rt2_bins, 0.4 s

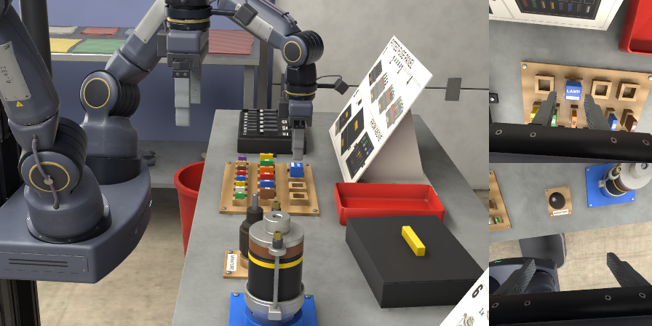R 325 -329 291, 0 0 -100, 0 -100 0, 110. L 500 80 78, 0 1 -100, 5 -100 -1, 42. Base. Camera 477 -1353 596, -6 93 -36, 100 7 2

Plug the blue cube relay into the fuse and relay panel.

0 128 128 128 128 128 128 0 128 126 105 128 128 128 158 128 128 128
